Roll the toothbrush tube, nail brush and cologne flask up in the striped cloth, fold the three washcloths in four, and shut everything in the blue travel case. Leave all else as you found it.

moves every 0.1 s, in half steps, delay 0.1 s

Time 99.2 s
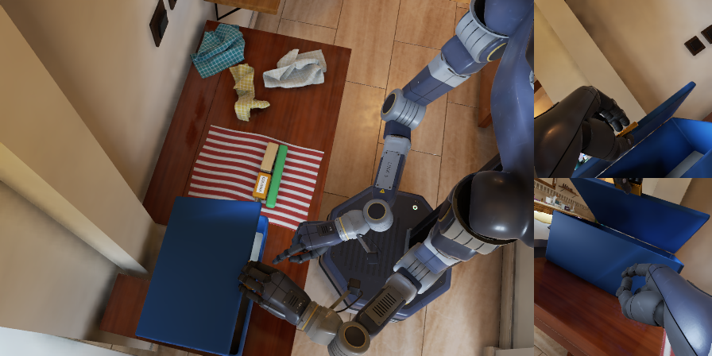C568 R519796311452580464414449500000t532578594i529610621m505540564r490537559l478538554e589768406 L492748295435562544551579465012t515465624i519437626m504440624r487437621l472438609e589772303

L496490498501498503500t500508500i501493500m500493501r500493500l500491500
L494480495503494503500t500519500i501486500m500486501r500487500l500486500
L490472498504494506500t500521499i502487500m500486501r500487500l501487500
L489468504504494506500t500517499m500490501l501490500
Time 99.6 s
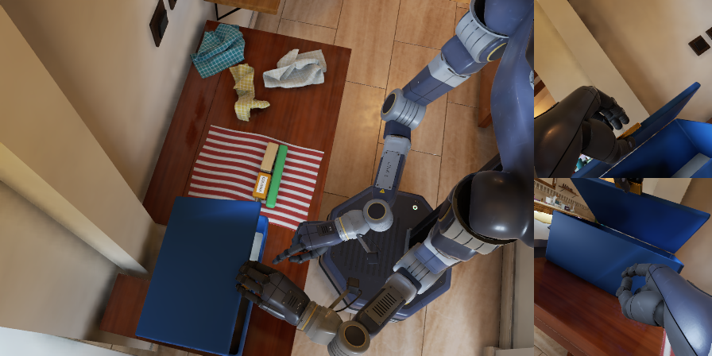C568 R519796311452580464414449500000t532578594i529610621m505540564r490537559l478538554e589768406 L491746294433560544551580467026t515473624i519431626m504433625r487431622l472430609e589772302

L489468506502494505500t500510499
L489466506502494505500
L486462507504494506500t499499500
L484460506504492506500t499496501
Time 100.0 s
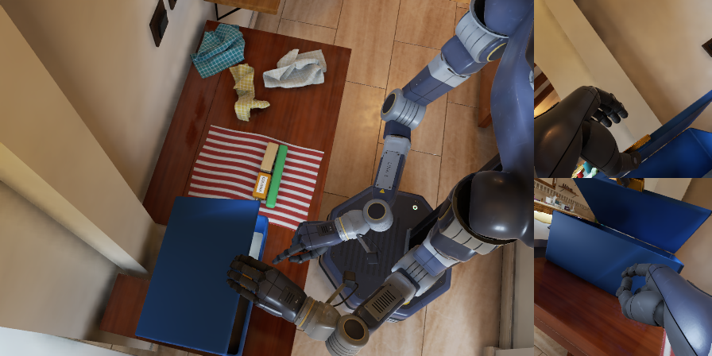C568 R519796311452580464414449500000t532578594i529610621m505540564r490537559l478538554e589768406 L488739295429557542549582471053t515492623i521423626m504423626r487423622l473421610e588772301

L481460507503492508500t499494501
L481460509503492508500t500493501
L479460508503492508500t500493500
L474458508505492509500t500493500
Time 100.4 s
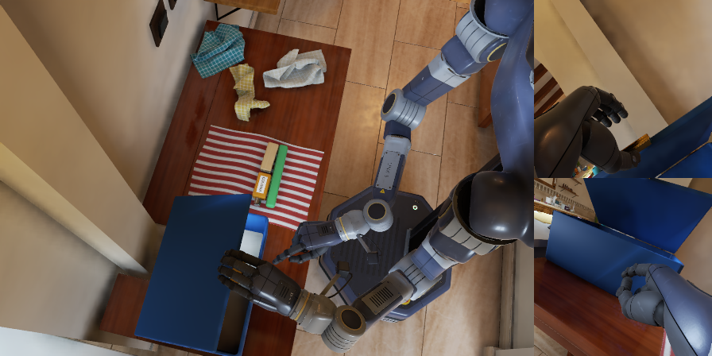C568 R519796311452580464414449500000t532578594i529610621m505540564r490537559l478538554e589768406 L483730296424552539546586476050t514488624i521423626m504423626r487423622l473420609e585772298

L474460510505490509500t501494500e489496482
L474462510504490511500t501494500
L473464507504490511500
L472466509503490508500
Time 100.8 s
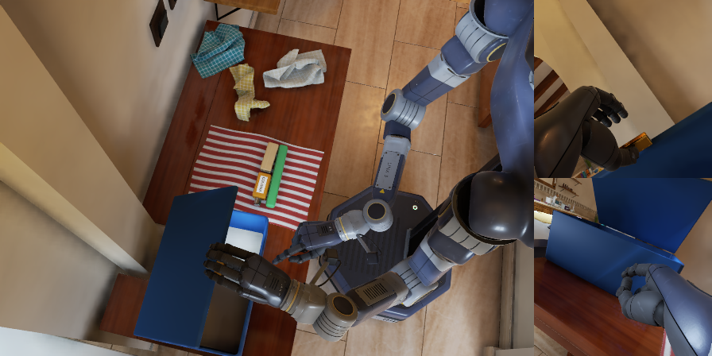C568 R519796311452580464414449500000t532578594i529610621m505540564r490537559l478538554e589768406 L476721297418545535542589482046t515484625i521423626m504423626r487423622l473420609e582771295

L470468508502490510500
L469470510504490511500
L466472511504490511500
L466472511502490510500
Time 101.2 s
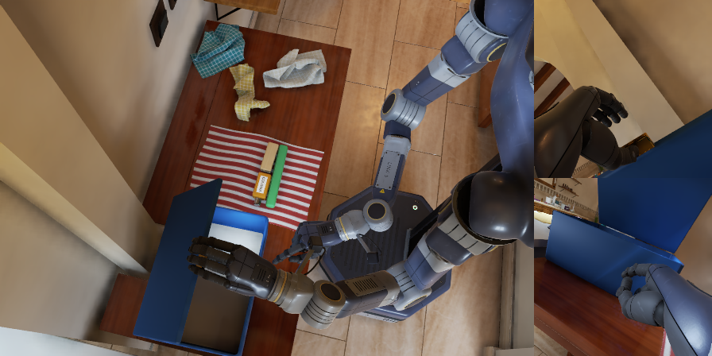C568 R519796311452580464414449500000t532578594i529610621m505540564r490537559l478538554e589768406 L469714298413539530537592488044t515482625i521423626m504423626r487423622l473420609e578769292

L465474510502490510500
L465478510502490510500
L467480509503490508500t500499499
L469482510501492507500
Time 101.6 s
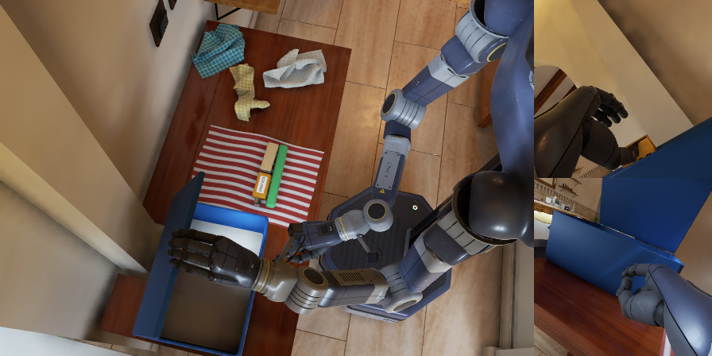C568 R519796311452580464414449500000t532578594i529610621m505540564r490537559l478538554e589768406 L460709300408532524531595492044t515482625i521423626m504423626r487423622l473420609e572768290

L470484508501496507500
L470488508501498507500
L474490510501500507500
L476490509501500507500t500500501
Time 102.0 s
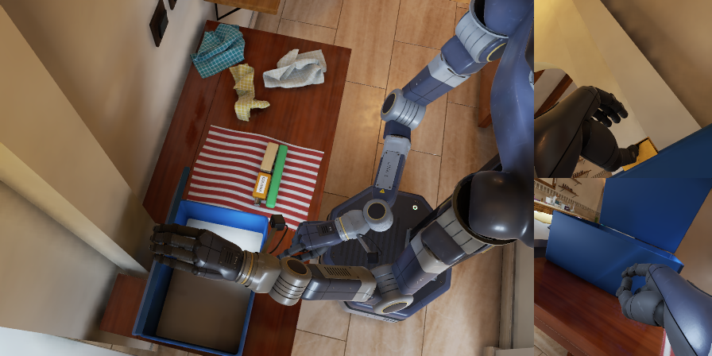C568 R519796311452580464414449500000t532578594i529610621m505540564r490537559l478538554e589768406 L452706302406527521526596494044t515482624i521423626m504423626r487423622l473420609e567766289

L481492507501500507500
L486494507
L494496504t501500500
hold
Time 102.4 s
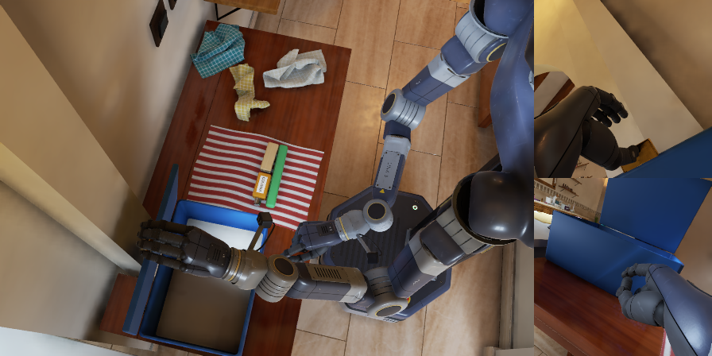C568 R519796311452580464414449500000t532578594i529610621m505540564r490537559l478538554e589768406 L447704303405522522522597495044t515482625i521423626m504423626r487423622l473420609e564764287

Lt501501500
hold
Lt500501500
hold
L503498503
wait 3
L503498503501500503500
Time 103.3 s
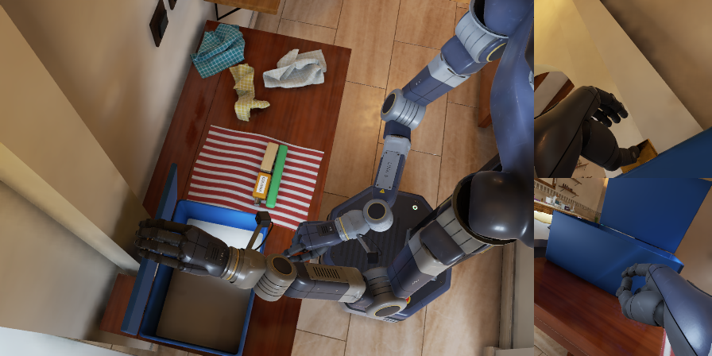C568 R519796311452580464414449500000t532578594i529610621m505540564r490537559l478538554e589768406 L447704303405522522522597495046t515484625i521423626m504423626r487423622l473420609e563764287

L498500504500500504500e501496492
L494504504500500504500e499496493
L491502505500500504500
L491502505500500504500
